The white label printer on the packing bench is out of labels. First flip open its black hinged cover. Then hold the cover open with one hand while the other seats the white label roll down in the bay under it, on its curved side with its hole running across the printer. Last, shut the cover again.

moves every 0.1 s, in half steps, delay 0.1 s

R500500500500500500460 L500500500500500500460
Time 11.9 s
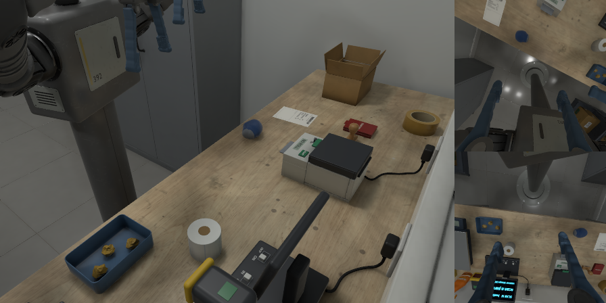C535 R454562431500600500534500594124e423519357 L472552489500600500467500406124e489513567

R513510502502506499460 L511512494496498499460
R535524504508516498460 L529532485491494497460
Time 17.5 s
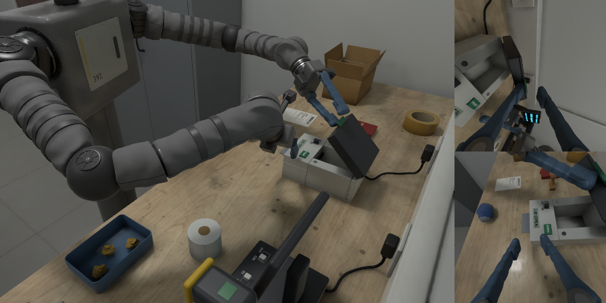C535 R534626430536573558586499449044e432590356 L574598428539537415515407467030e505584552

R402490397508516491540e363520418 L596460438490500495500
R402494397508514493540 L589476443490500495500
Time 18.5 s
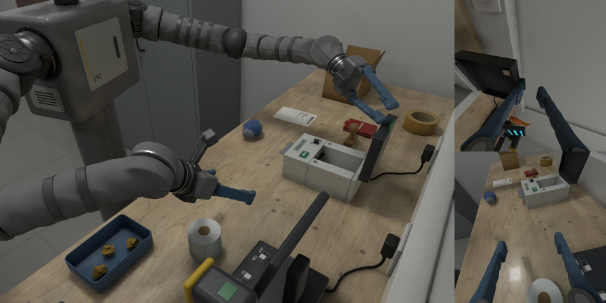C535 R496625389554563556573497432108e376586335 L592591420540529413512404474030e506584536

R406514395510514493500 L490542535
R409516399512516492500 L502544518
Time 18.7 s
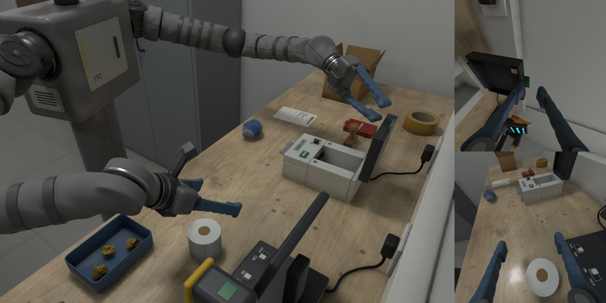C535 R489626381558560555571497429108e366581334 L590594424540529413512404474030e506586540

R413520404512518490500 L509536508
R430522417513520489500 L506524500
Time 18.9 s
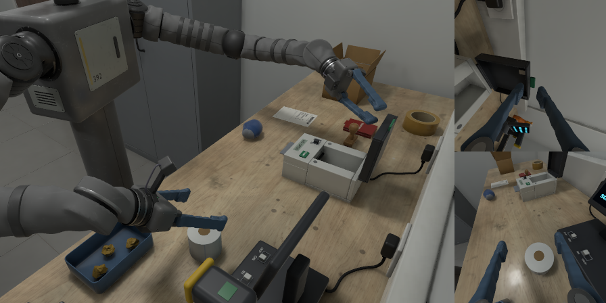C535 R481628373561557555568498426108e358573334 L591597425539529413512404474030e505588540

R451524438513522488500
R472522458512518490500
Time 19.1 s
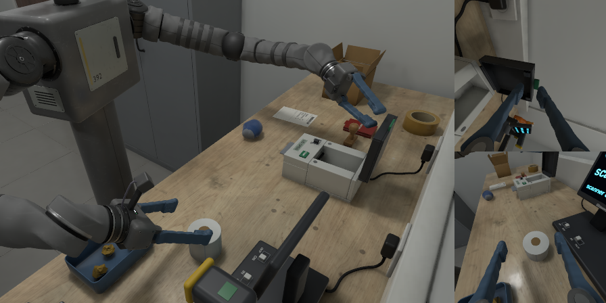C535 R476629367566553553564499423108e353567334 L591599425539529413512404474030e505588539

hold
hold
